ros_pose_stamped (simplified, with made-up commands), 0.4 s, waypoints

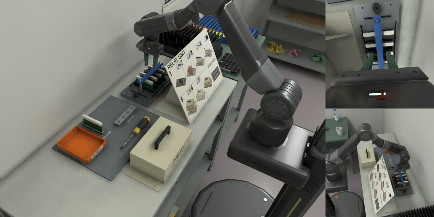R 680 -117 135, -1 0 -100, 100 -1 -1, 38. Base. Camera 74 901 934, 34 -66 -68, -87 -50 5
pose: {position: {x: 0.6797, y: -0.1175, z: 0.1350}, orientation: {x: -0.712, y: -0.703, z: 0.002, w: 0.003}}
gripper: {position: 0.0380}
base: {forward: 0.0000, left: 0.0000, turn_left: 0.000}

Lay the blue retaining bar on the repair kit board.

pose: {position: {x: 0.6798, y: -0.1194, z: 0.0952}, orientation: {x: -0.711, y: -0.703, z: 0.002, w: 0.004}}
